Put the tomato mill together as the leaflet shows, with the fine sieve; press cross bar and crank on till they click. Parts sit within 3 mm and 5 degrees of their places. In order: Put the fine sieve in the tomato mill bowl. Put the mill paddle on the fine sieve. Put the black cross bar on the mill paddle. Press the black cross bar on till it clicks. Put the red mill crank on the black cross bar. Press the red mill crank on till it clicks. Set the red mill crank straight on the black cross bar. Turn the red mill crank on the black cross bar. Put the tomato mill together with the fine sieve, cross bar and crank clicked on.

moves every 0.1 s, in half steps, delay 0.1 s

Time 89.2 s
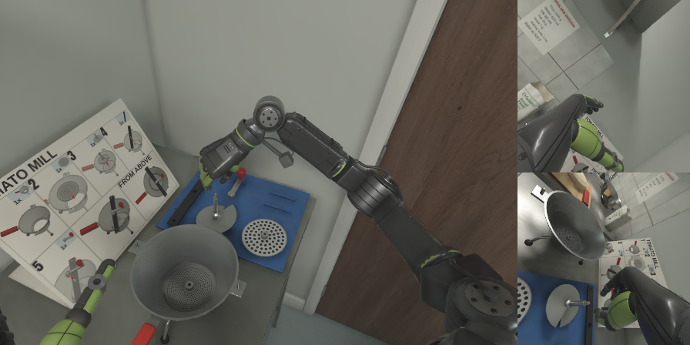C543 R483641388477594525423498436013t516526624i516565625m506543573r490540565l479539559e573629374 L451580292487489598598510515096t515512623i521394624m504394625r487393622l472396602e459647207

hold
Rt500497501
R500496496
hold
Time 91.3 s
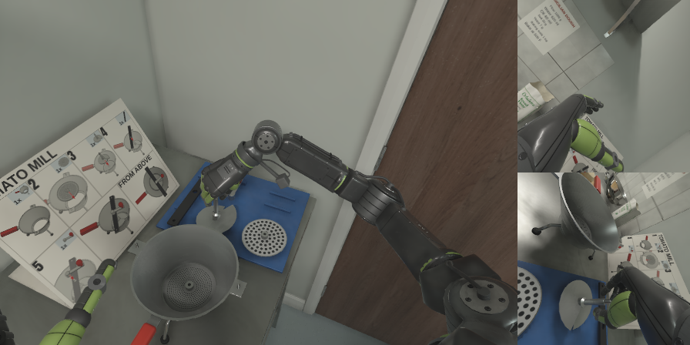C543 R483656388477594526423498437009t515530625i515565626m506543575r490540566l478539560e577636373 L451580292487489598598510515096t515512623i521394624m504394625r487393622l472396602e459647207

Rt500505500i501494500
Rt499505500i500494500
Rt499505500i500494500
Rt500503499i500497499
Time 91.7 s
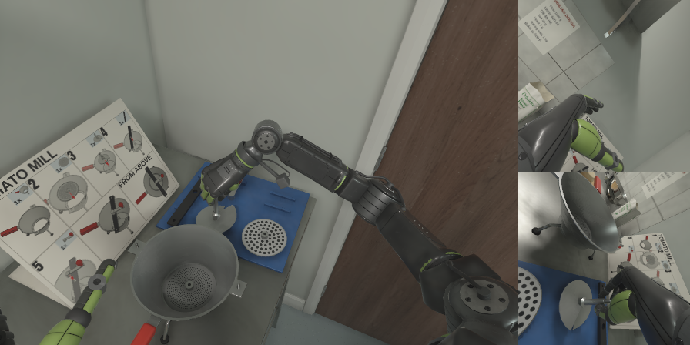C543 R483656388477594526423498437002t515534625i516559626m506543575r490540566l478539560e577635373 L451580292487489598598510515096t515512623i521394624m504394625r487393622l472396602e459647207

Rt501508497i501492497m500500498r500500499l500500499
Rt502513495i502488495m500500497r500500497l501500497
R501496498t502514495i502487495m500500497
R501486498i502487495m500500497r500500497l501501497
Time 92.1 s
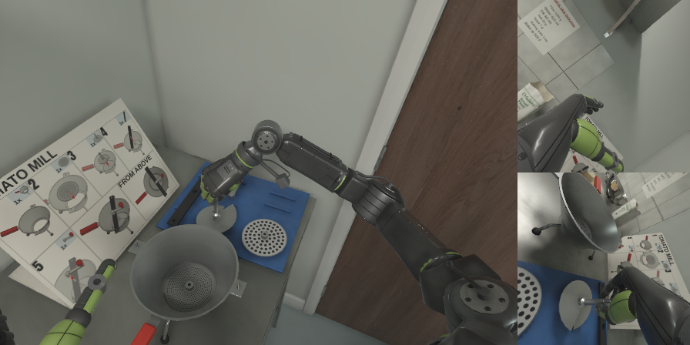C543 R483656388477594526423498437000t515535624i516557625m506543572r490540564l479539558e577636373 L451580293487489598598510515096t515512623i521394624m504394625r487393622l472396602e459647207

R502476496m500500497r500500497l501500498
R502464496m500500497r500500497l500500498
R502458496m500500497r500500497l500500498
R502458496
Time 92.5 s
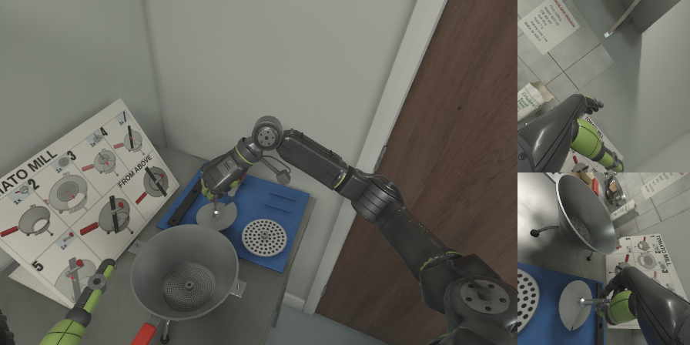C543 R483651388477594526423498437000t515535624i516557625m507544569r491540560l479539555e576633374 L451580293487489598598510515096t515512623i521394624m504394625r487393622l472396602e459647207

R501464498m500500497r500501497l500501498
R501476498
Rm500500497l500501498
Rm500500497r499501499
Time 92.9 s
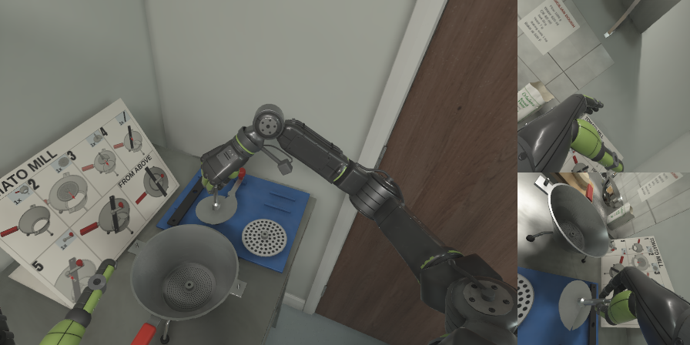C543 R483645388477594526423498437000t515535624i516557625m507544566r491541557l479541552e575631374 L451580292487489598598510515096t515512623i521394624m504394625r487393622l472396602e459647207

hold
R502492496
R501474492m500501499r500501499l500501499
R497448486
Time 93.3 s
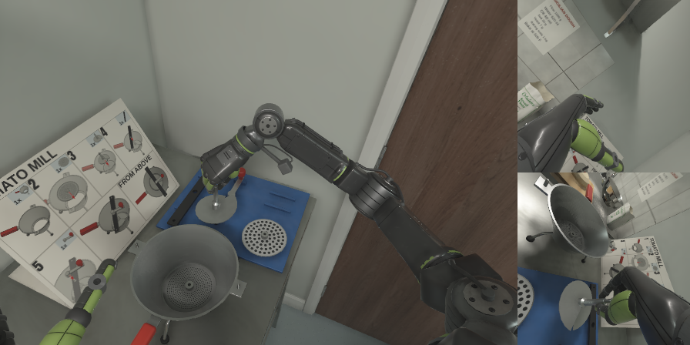C543 R483645388477594526423498437000t515535624i516557625m507544563r490542557l478541551e575631374 L451580293487489598598510515096t515512623i521394624m504394625r487393622l472396602e459647207

R496424474
R493410460
R490414437
R487426418500498500500
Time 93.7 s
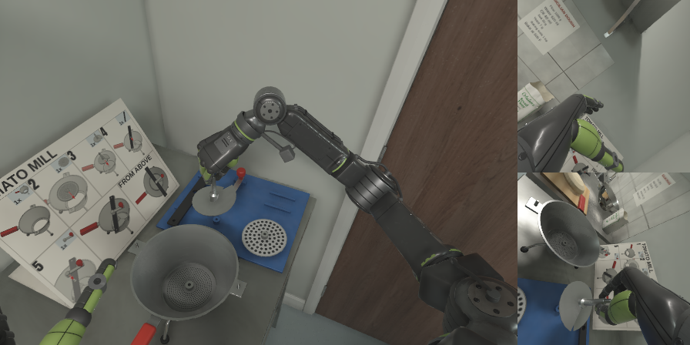C543 R481629382477594526423498437001t515535624i516557625m507545563r490542556l478542551e569623374 L451580293487489598598510515096t515512623i521394624m504394625r487393622l472396602e459647207

R483450402
R483468393e471488492
R482486390e473496491
R482492390
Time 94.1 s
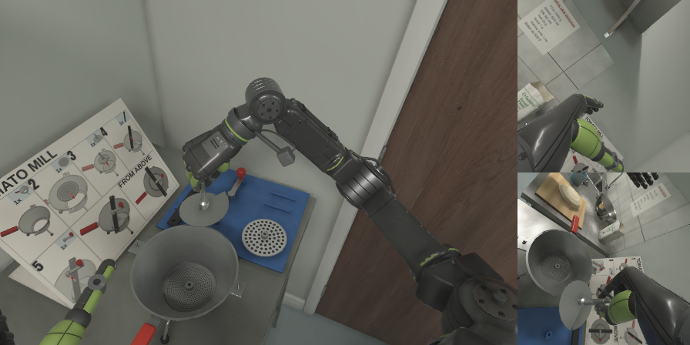C543 R478620361477594526423499436001t515535624i516557625m507545563r490542556l478542551e562620372 L450580292487489598598510515096t515512623i521394624m504394625r487393622l472396602e459647207

R482496394500498500500
R484498404
R488506425
R494510452
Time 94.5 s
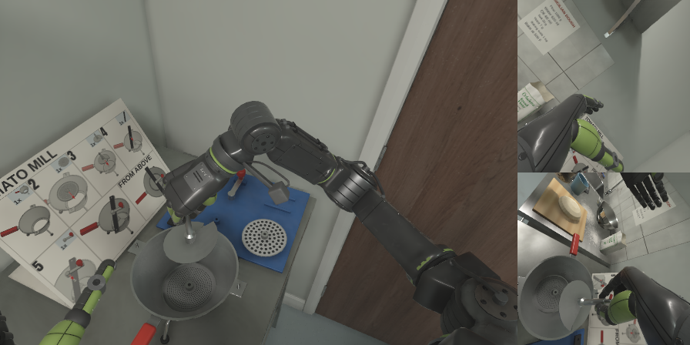C543 R474620340477594526424499435001t515535624i516557625m507545563r490542556l478542551e555620369 L450580292487489598598510515096t515512623i521394624m504394625r487393622l472396602e459647207

R499508476
hold
hold
hold
